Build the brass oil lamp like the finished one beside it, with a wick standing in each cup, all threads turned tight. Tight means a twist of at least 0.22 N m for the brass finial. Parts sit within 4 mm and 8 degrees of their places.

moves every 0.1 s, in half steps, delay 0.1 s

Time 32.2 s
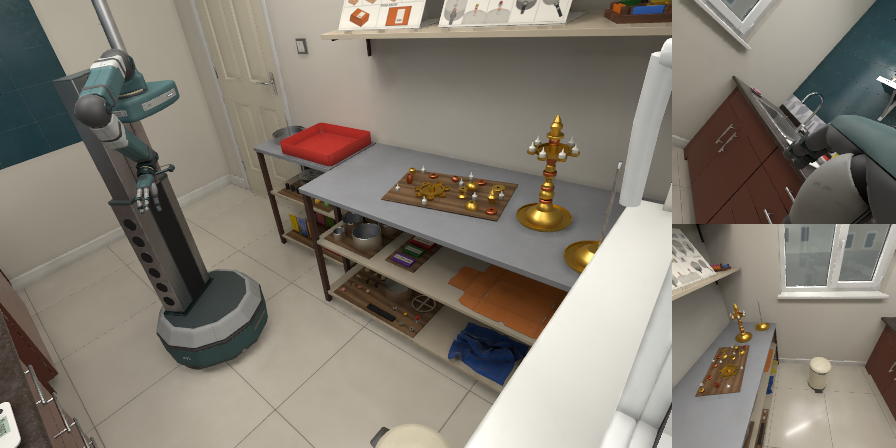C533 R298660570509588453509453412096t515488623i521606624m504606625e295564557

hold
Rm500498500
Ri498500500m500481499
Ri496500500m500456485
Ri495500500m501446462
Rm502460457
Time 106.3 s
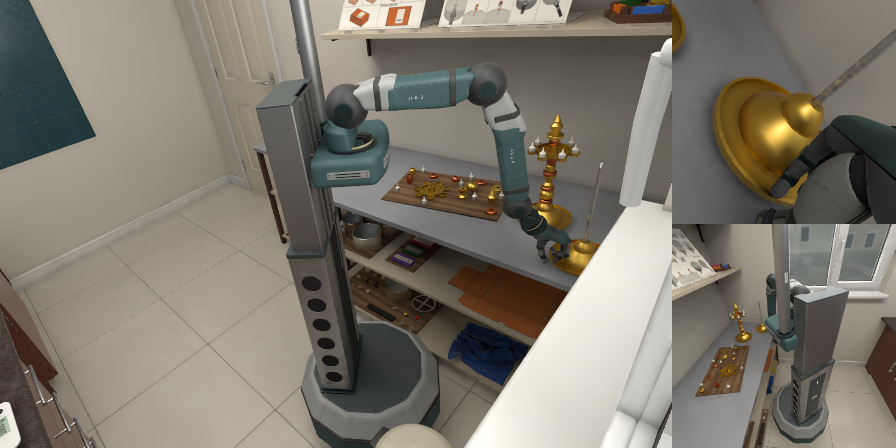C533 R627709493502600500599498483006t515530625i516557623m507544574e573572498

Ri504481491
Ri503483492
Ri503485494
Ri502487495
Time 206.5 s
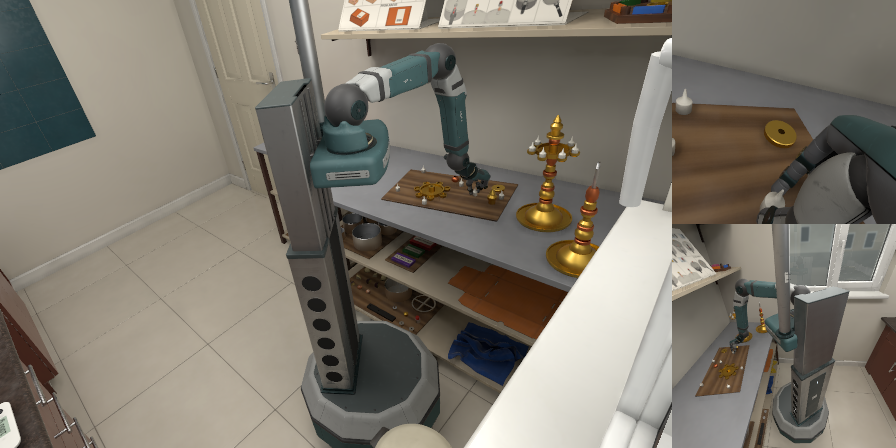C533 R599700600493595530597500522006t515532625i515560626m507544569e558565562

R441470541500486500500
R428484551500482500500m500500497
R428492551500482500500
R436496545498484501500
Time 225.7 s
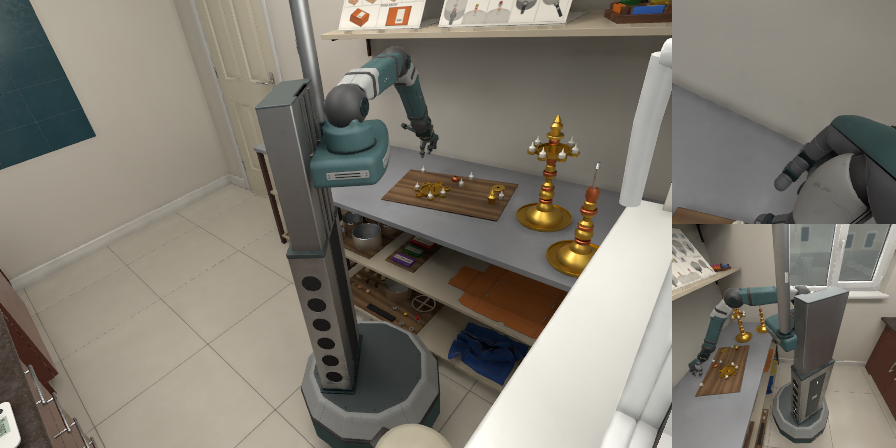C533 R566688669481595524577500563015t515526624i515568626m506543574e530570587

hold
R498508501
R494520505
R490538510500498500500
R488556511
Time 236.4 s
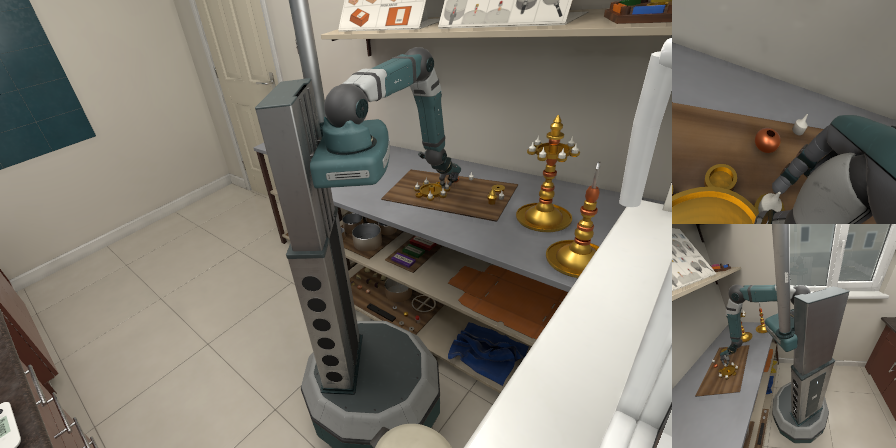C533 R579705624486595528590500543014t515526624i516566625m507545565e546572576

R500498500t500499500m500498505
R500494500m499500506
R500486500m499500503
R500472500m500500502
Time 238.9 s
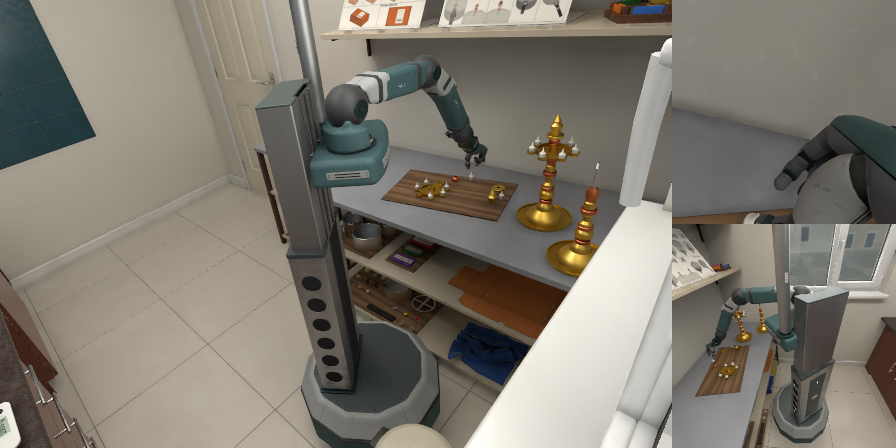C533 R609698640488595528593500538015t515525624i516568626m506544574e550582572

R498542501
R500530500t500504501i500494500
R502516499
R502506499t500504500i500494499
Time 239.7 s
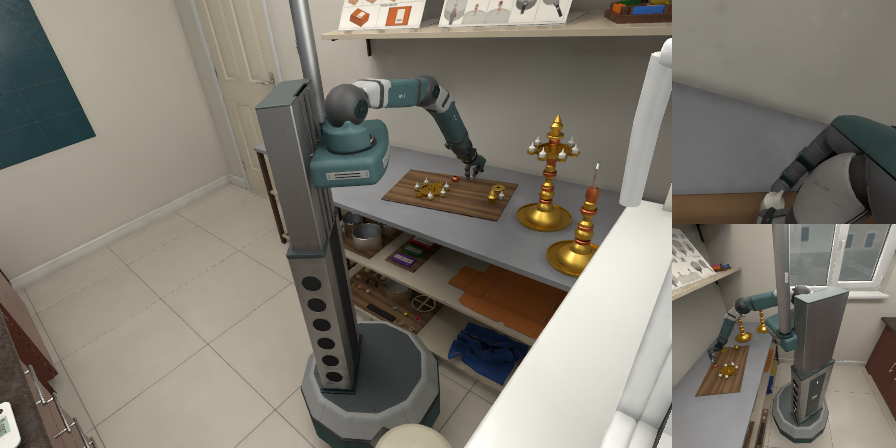C533 R609707641488595529593500538007t515530625i515561627m506544574e549591572

R500500500t500506498i501494497m500500497
R500492500t500508498i501493498m500500497
R499482498t501508498m500500497
R496468498m500500497
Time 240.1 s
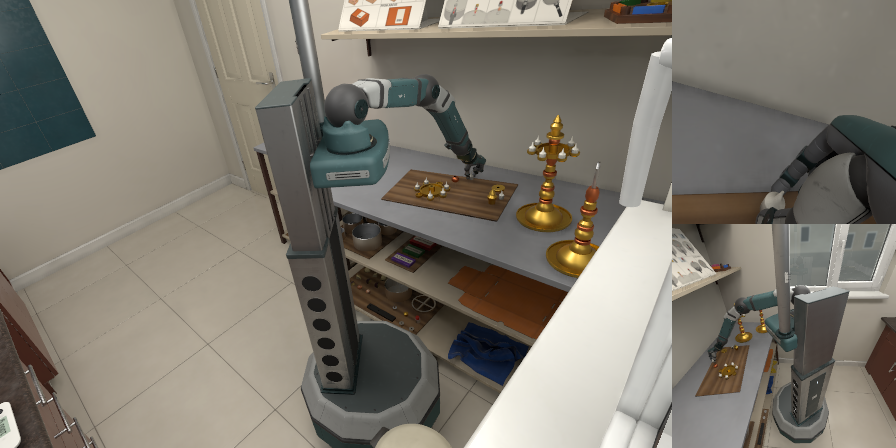C533 R609706641488595529593500538006t515531624i516560625m506544571e549589572

R487458499500498500500m500500497
R466454498500496500500
R443458497500494500500m500500497
R419472498500490500500
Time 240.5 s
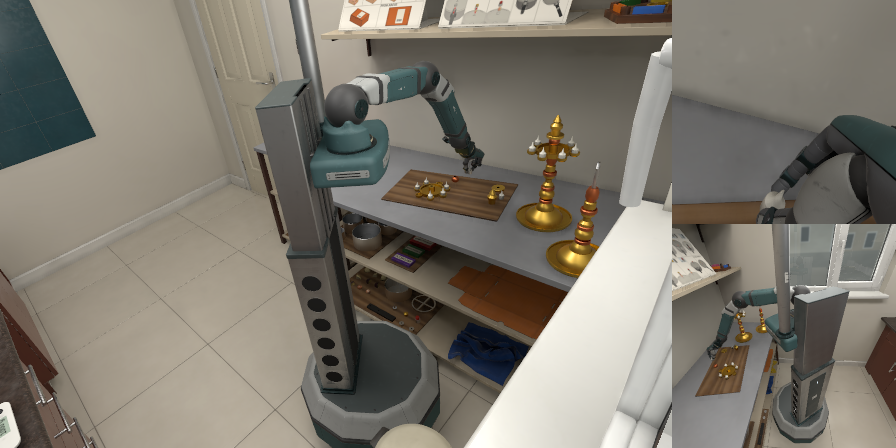C533 R604698640488595529592500539006t515531624i516560625m507544568e548575574

R406486497500488500500
R406494497498488501500m500500498
R417496499498490501500
R437498499500492500500
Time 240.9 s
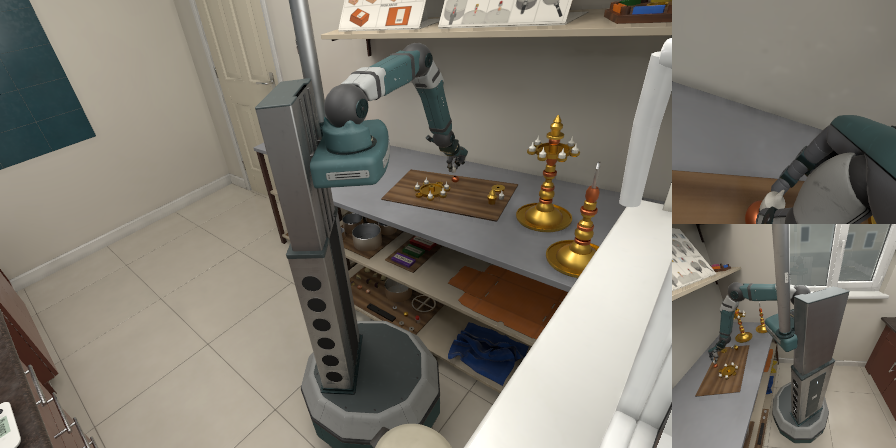C533 R585695639486595527588500547006t515531624i516560625m507544565e543566578

R457498502500494500500
R477500502
R491500502
hold
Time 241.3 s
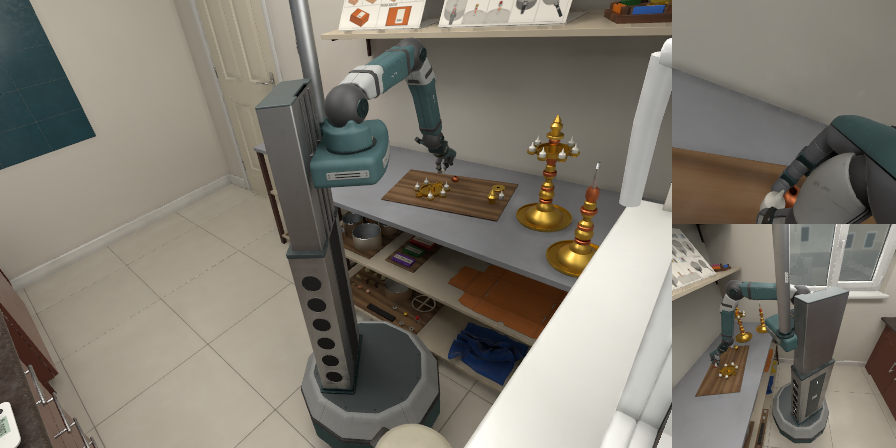C533 R577694639485595527587500550006t515531624i516560625m507544565e541565580

hold
hold
R492510496
R484522492500498500500
R484536492
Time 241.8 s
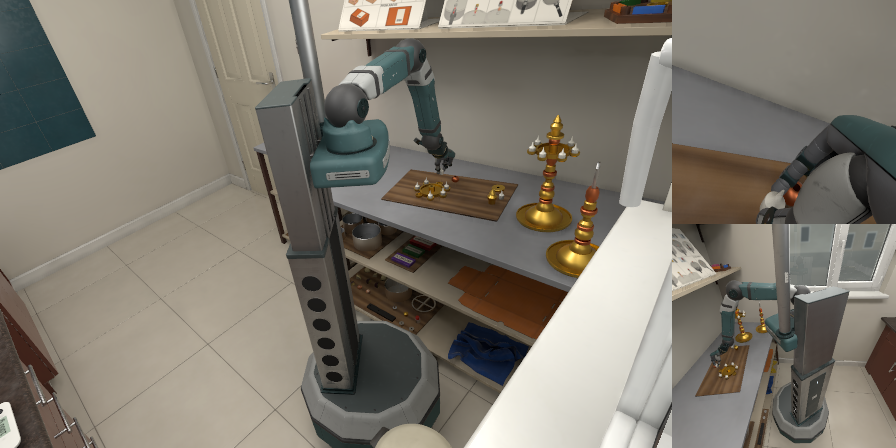C533 R575697638485595527586500551006t515531624i516560625m507544565e541566580

R487544492
R492538496
R498528497t501505499i501495499
R499516498t500502500i500498500
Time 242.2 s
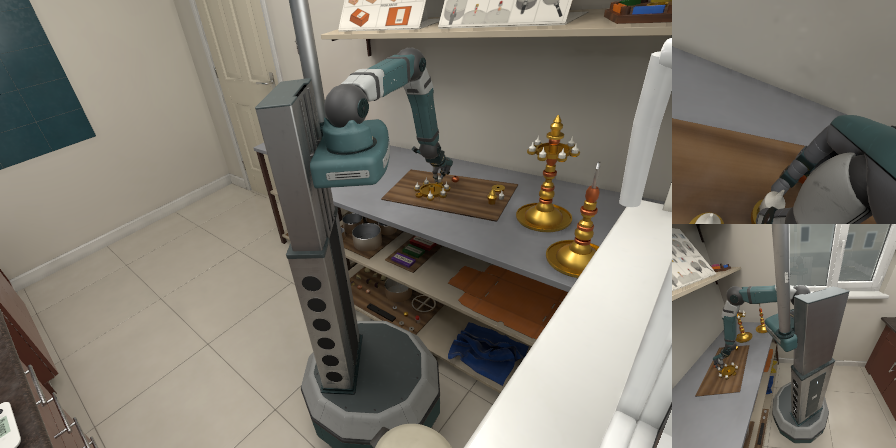C533 R574705637484595527586500551006t515531624i516560625m507544565e541573581

R500506500t500499500i500501500
Rt500497500i500503500
Rt500495500i500505500
hold
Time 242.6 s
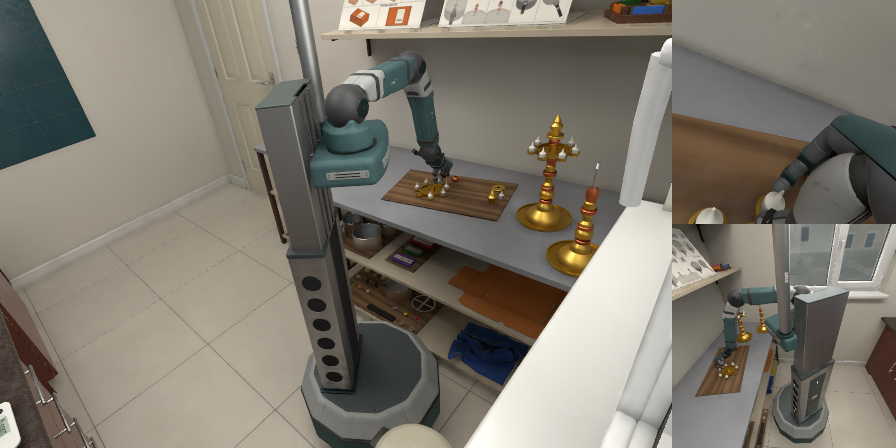C533 R574705637484595527586500551011t515528625i516564626m507544565e541574581

Rt500499500i499504500m500499503
Rm500499505
R500496500t500500499m500500504
R500490500t500499500m500500502
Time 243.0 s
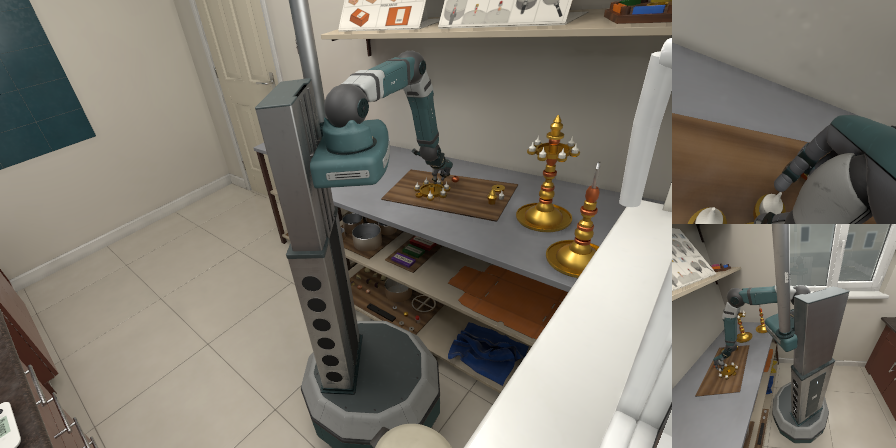C533 R574705637484595527586500551014t515526624i515568626m507543569e541574581

R502478499t500499500m500500502
R500460497
R508452491500502500500m500500502
R520454483500506500500m499500502
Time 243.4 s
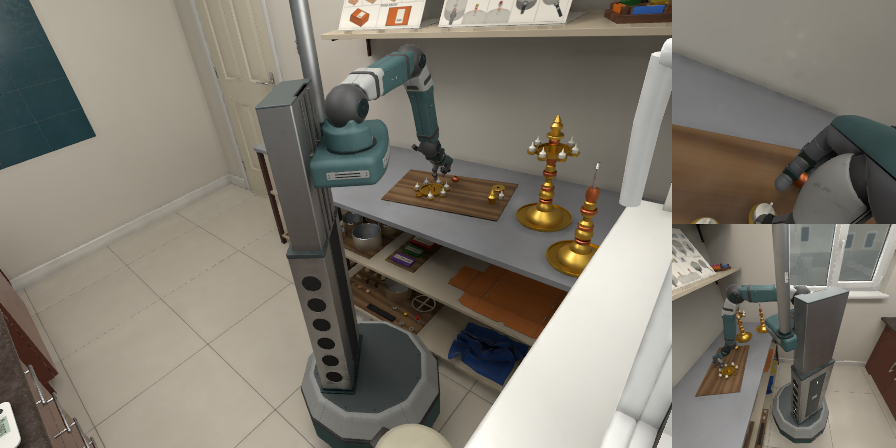C533 R575698636485595527586500550015t515526624i515568626m507543571e541567580

R529468476496502498500m499500502
R536482471488492491500m500500502
R546490458484486485500m500500502
R562490447483486483500m500501502
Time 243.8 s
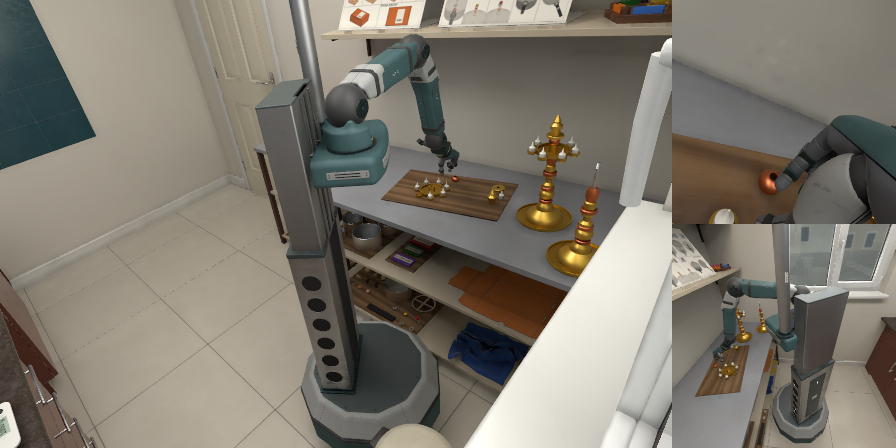C533 R582693629490597520584498554015t515525624i515568626m506543573e544561576

R574490438483488483500
R577490436481490484500
R576490434482490486500
R577490433482488486500
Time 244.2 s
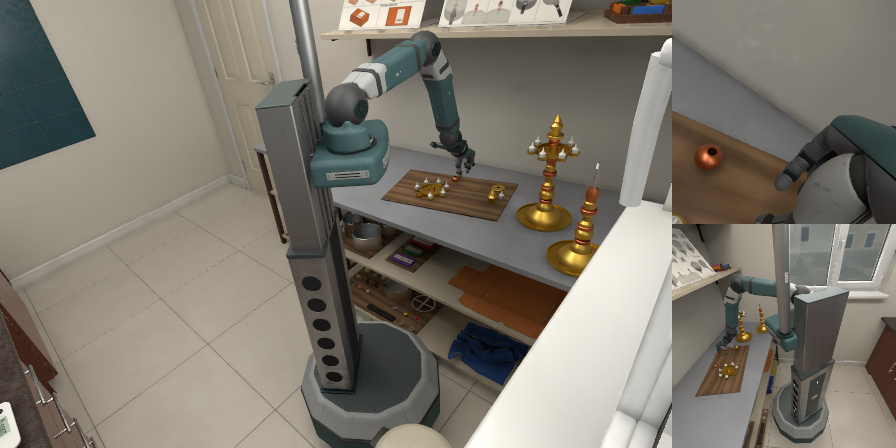C533 R599691616500600507579496561015t515525624i515568626m506543574e552559568

R577490433479488485500
R579490435481488487500
R574490438482488489500
R566492444483490490500
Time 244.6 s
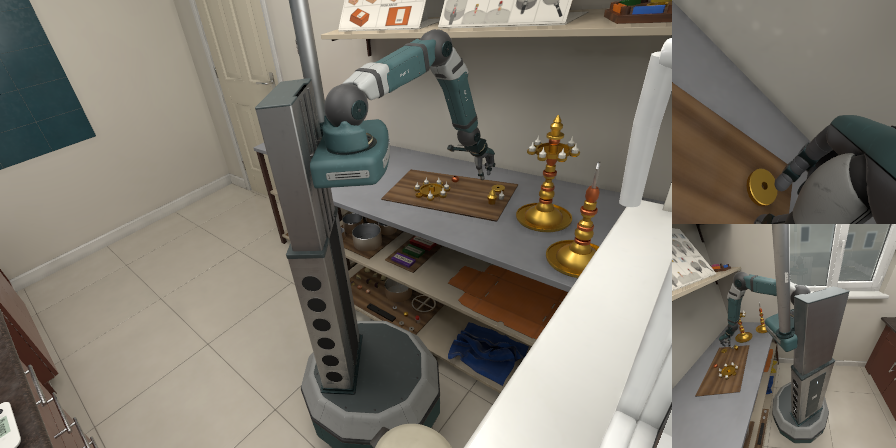C533 R616689602510599493573498569015t515525624i515568626m506544574e558559560

R553494454487492492500
R537496466491494494500
R520496480493496498500
R508498491
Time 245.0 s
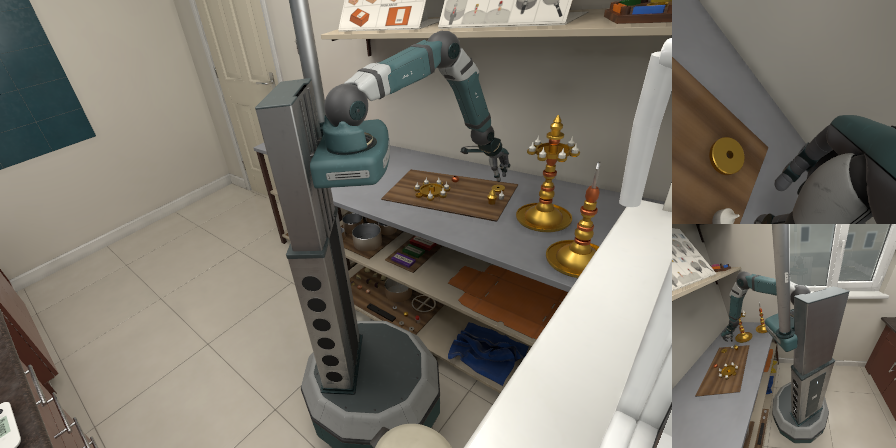C533 R624688595514598486569500572015t515525624i515568626m506544574e561560556

hold
hold
R500512500
R500526500
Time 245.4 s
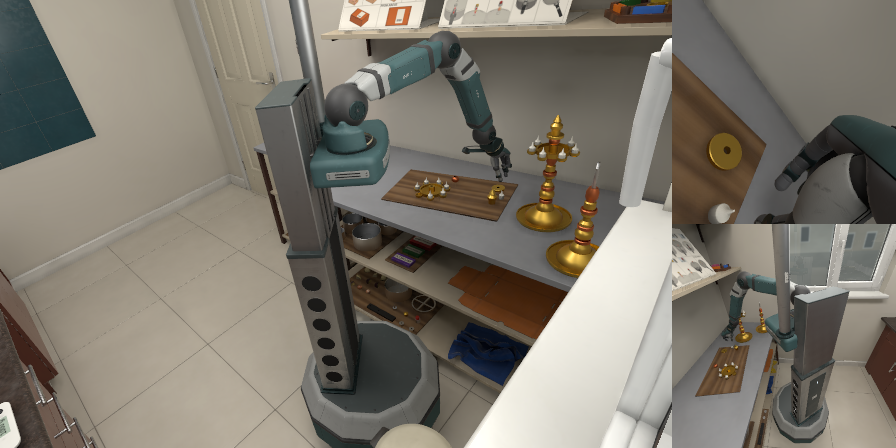C533 R624689595514598486569500572015t515525624i515568626m506544574e561561556

R500546500
R500558500
R499562498
R500554500
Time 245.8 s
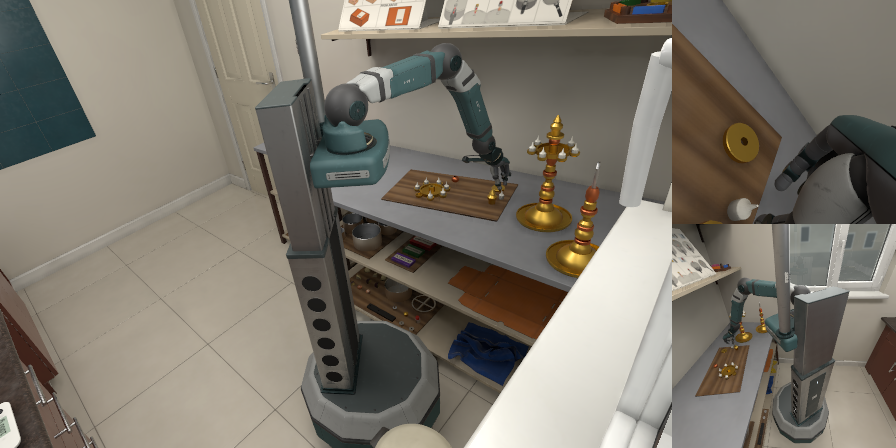C533 R624700595514598485569501572015t515525624i515568626m506544574e562571556

R500542500
R500528500t500505500i501493500
R500514500
R499508498t500505500i501493499
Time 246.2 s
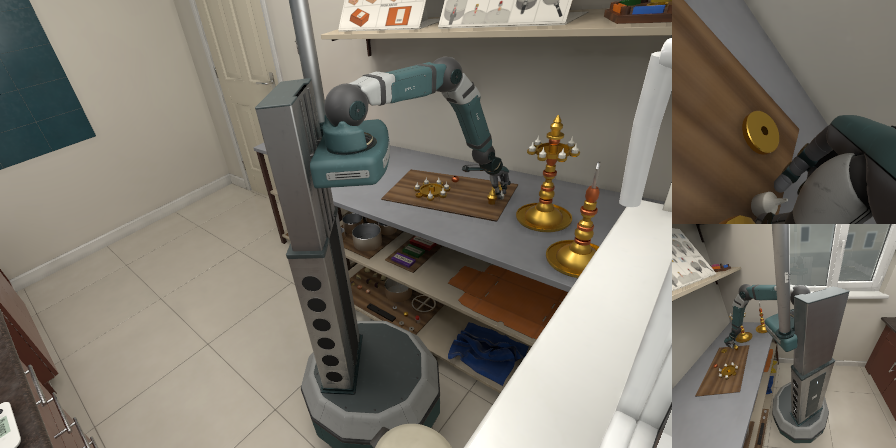C533 R625707595514598485569501572009t515529624i516563626m506544574e562578556

Rt500504500i500493499
Rt501500500i500497499
Rt501504498i501494498m500500498
Rt501504499i501496499m500500497
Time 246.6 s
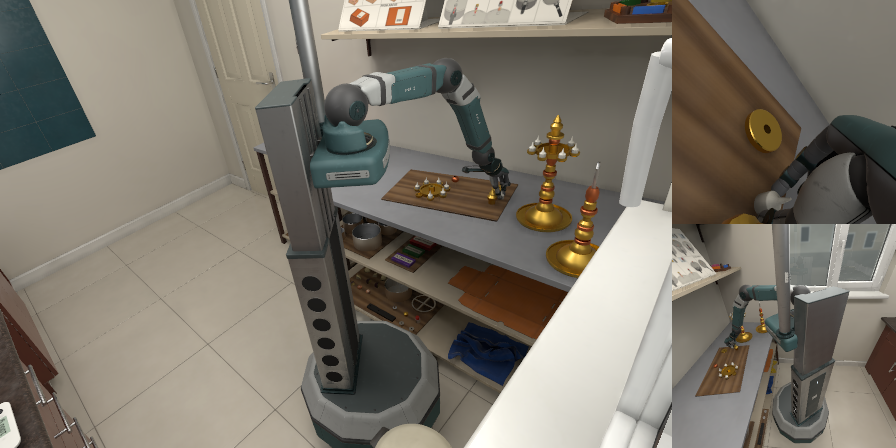C533 R624707595514598485569500572007t515530624i516560625m506544573e562578556

Rt501505499m500500497
Ri500496499m500500497
R500498500m500500497
R500492500
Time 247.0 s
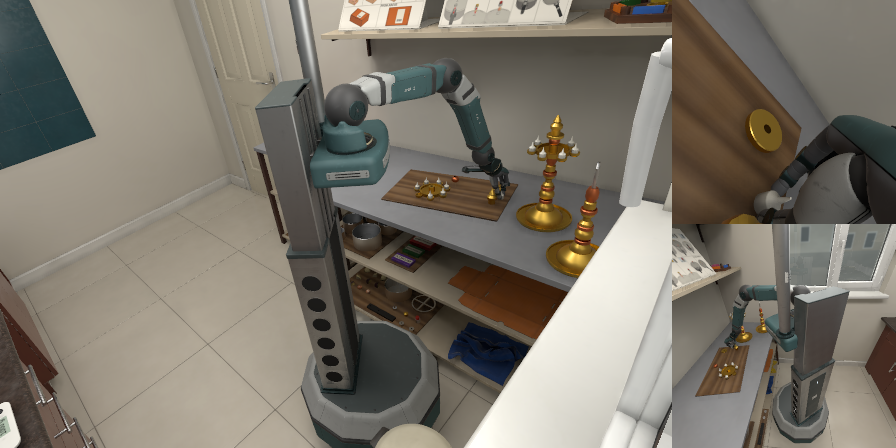C533 R624707595514598486569500572007t515530624i516560626m506544570e562578556

R500482500
R498464501
R492448503500498500500
R475434513500494500500
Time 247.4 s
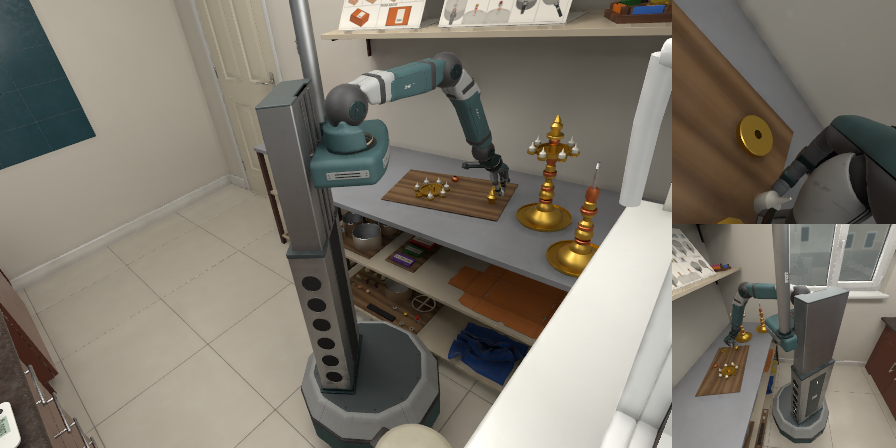C533 R624700595515598486569500573007t515530624i516560626m506544569e562571557

R453430524500492500500
R428442533500488500500
R408460538500484500500
R398482538500482500500t500505499i501495499m500500499
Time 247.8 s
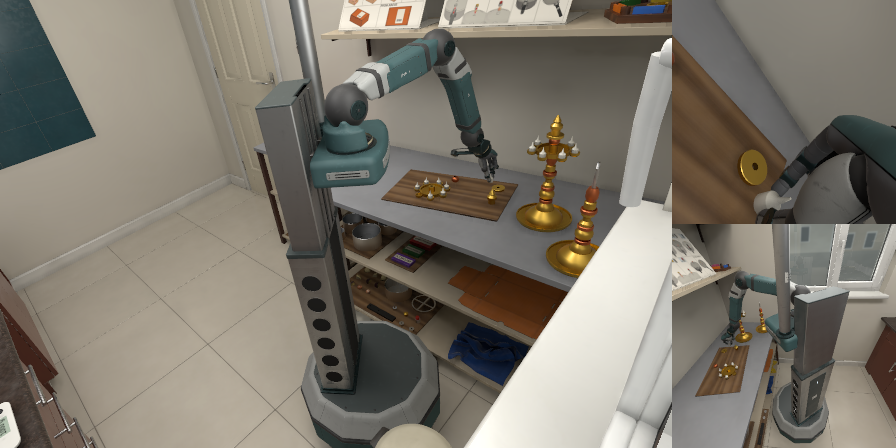C533 R609688601517598487562500578007t515530624i516560626m506544569e556556561

R396500537500482500500t500506499m500500498
R394510535498482501500i501494498
R392514535500480503500t500507498i501492498m500500498
R391516533500480500500i501493498m500500498
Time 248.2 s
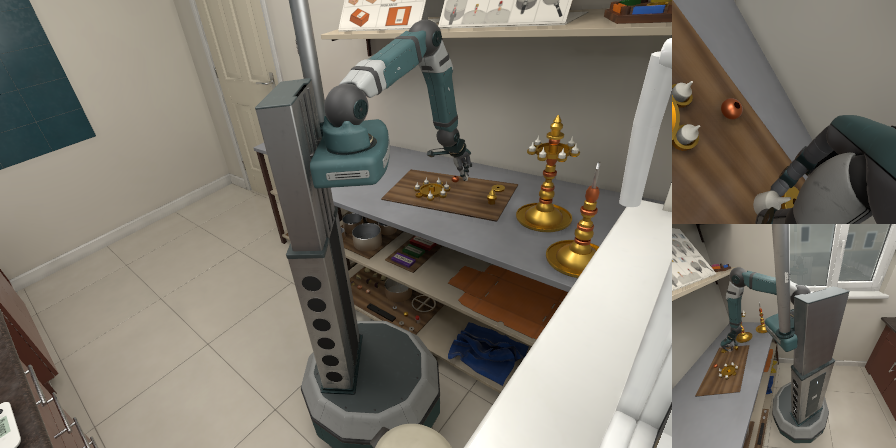C533 R587689608518598489551500586007t515530624i516560626m506544567e548552569

R391516533500480500500t500505499i500496499m500500499
R391516533500478500500t500504499m500500501
R393514534500478500500
R399514532500478503500t501505499
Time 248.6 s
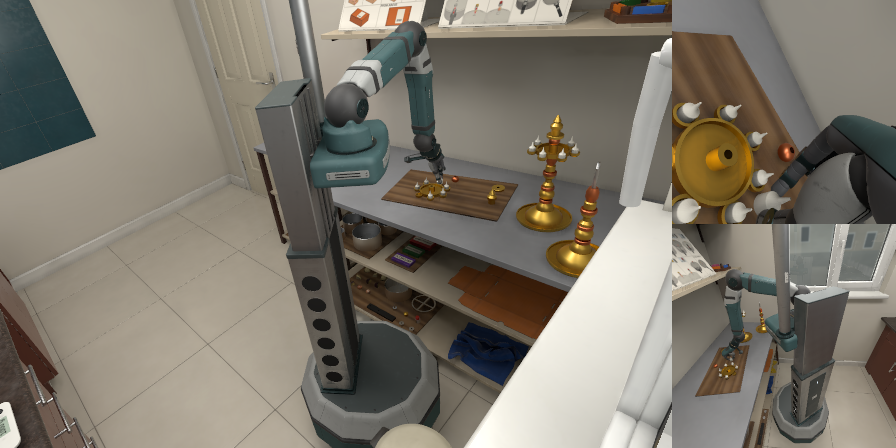C533 R564692615520598493536500593007t515530624i516560626m506544567e538553578

R411512528500482503500
R434508521500486500500
R453506514500490500500t500505499m500500501
R476502508
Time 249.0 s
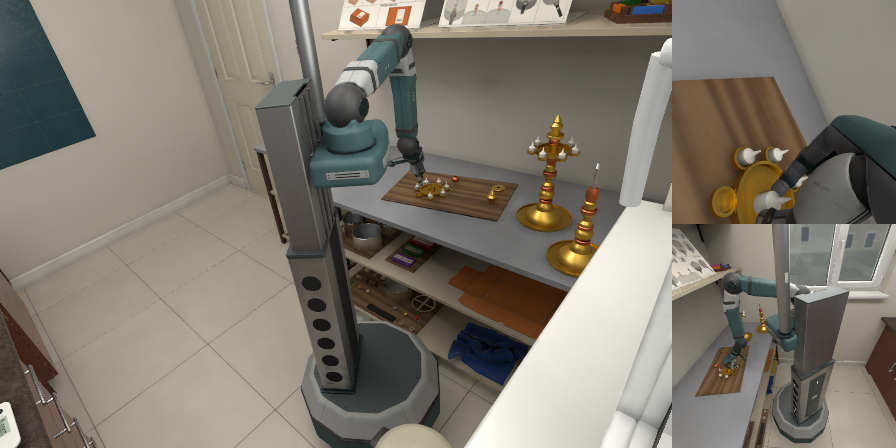C533 R550694619520598495525500597007t515530624i516560626m506544567e530554584

R491500504500498500500i501495499
hold
hold
hold
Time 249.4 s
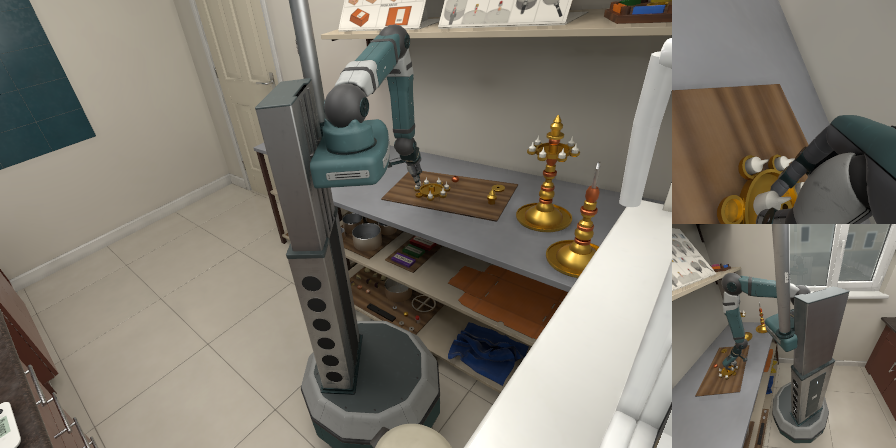C533 R549694620520598495524500597007t515530624i516560626m507544568e530554584

hold
R500514500
R500528500
R500540500
R500542503
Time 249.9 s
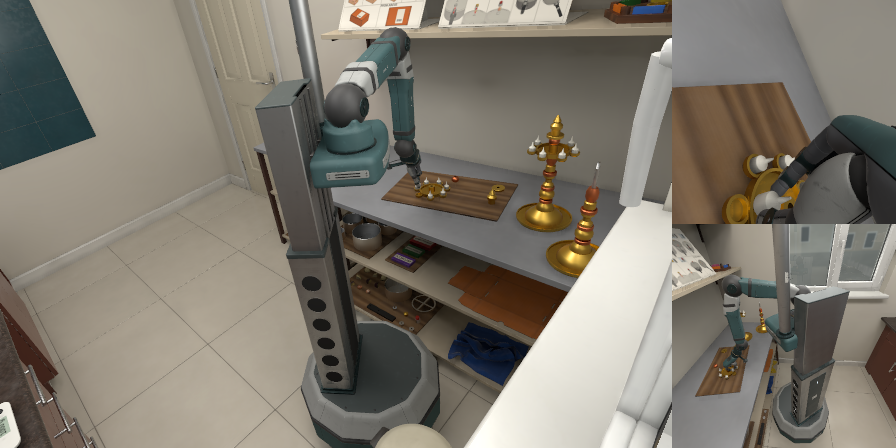C533 R549698620520598495524500597007t515530624i516560626m507544568e530559585

R498536501
R499526498t500504499i500496499
R500514500t500501500i500499500
R500506500t500499500i500501500
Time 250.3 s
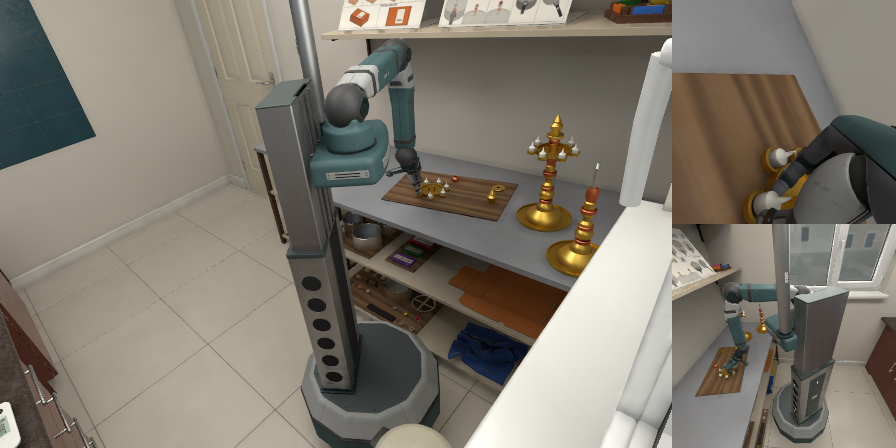C533 R549705620520598495524500597007t515530624i516560626m507544568e531565586

Rt500497500i500503500
Rt500495500i500505500
Rt500494500i499509499m500500502
Rt500498500i499509499
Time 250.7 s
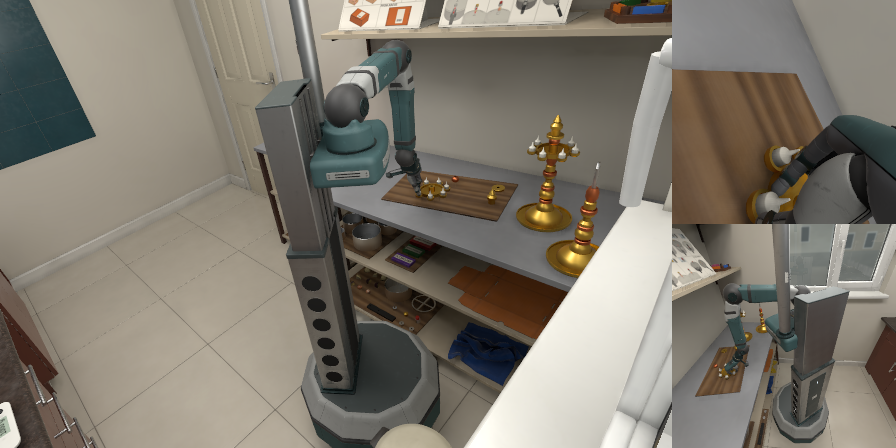C533 R549706620520598495524500597014t514525625i516564626m507544569e531566586

Rt501502500i499506499m500500502
R500496500t501502500i500505500m500500502
R500488500i500503500m500500502
R502472499i500499501m500500502
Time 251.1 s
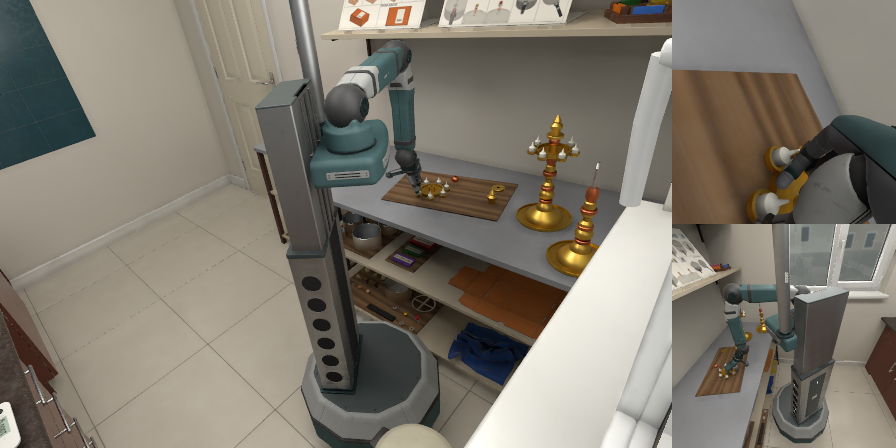C533 R549705620520598495524500597016t515526625i515571625m507544571e531565586

R503454500i500497501m500500502
R510452503501504502500
R518460504504510505500t500498500i500499500m500500502
R521472505504516509500t500497500i500501500
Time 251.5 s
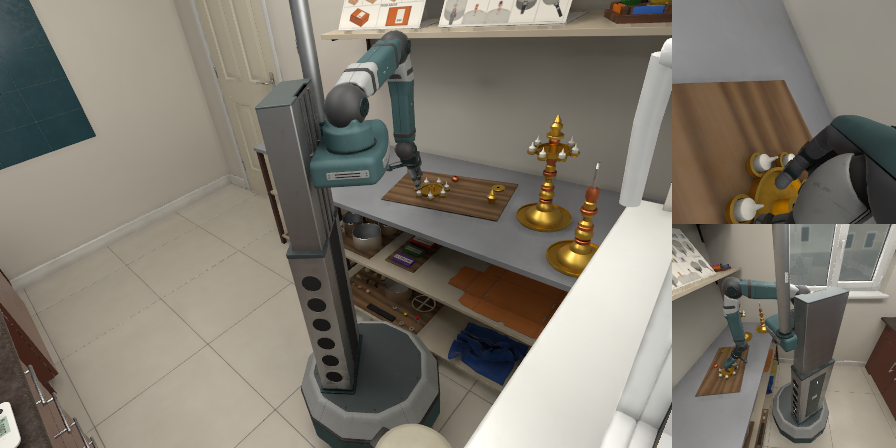C533 R550696620519598495526500597016t515526625i515569626m507544573e531556584

R521482505506520511500
R520490503507522512500
R524492505508526514500
R528492504509528516500
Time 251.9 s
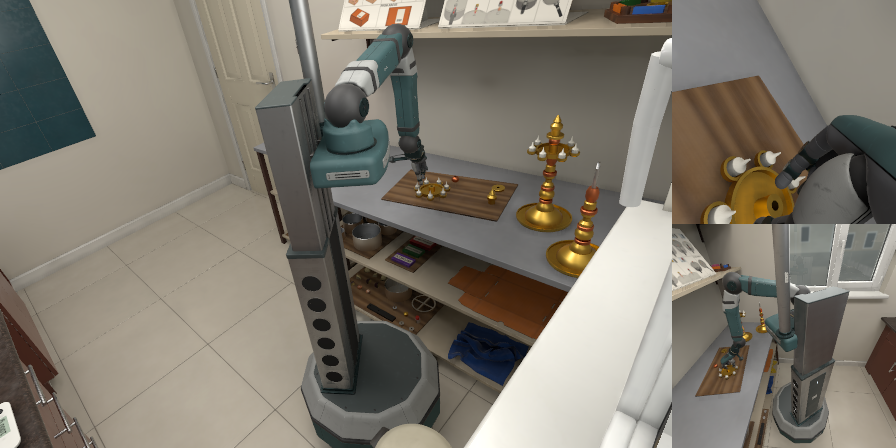C533 R554693622510599497541498591019t515523625i515570626m507544574e533554582

R532492506511530514500
R535492507511530514500
R535492507509530516500
R532490506511528514500
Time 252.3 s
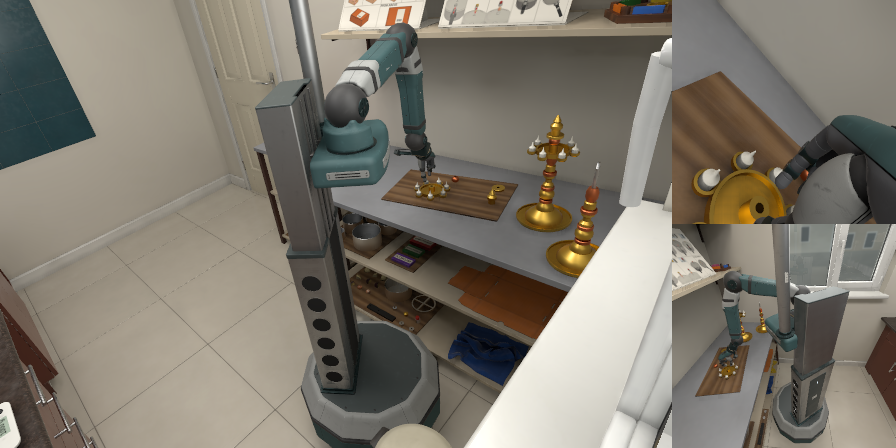C533 R560691623498600503560498580019t515523625i515570626m507544574e536553580

R530492503509526513500
R524494502507522510500
R517496503506514508500
R510498500502508503500
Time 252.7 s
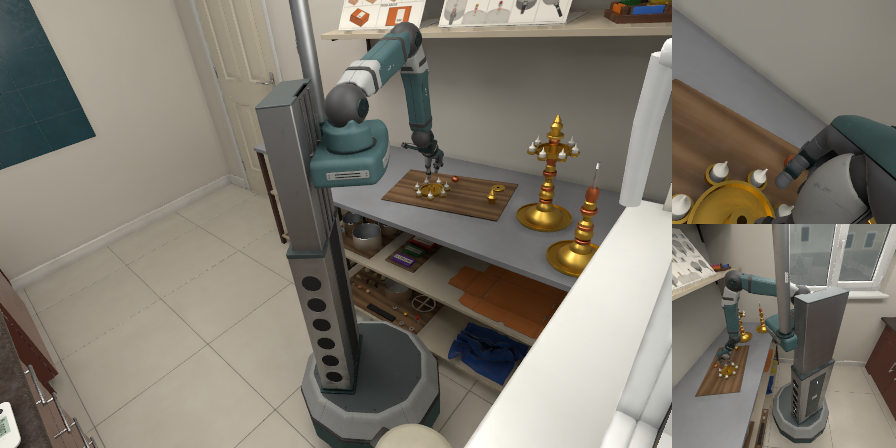C533 R566690625490599511574500568019t515523625i515570626m507544574e538553578

hold
hold
R500502500500500500500
R496510501
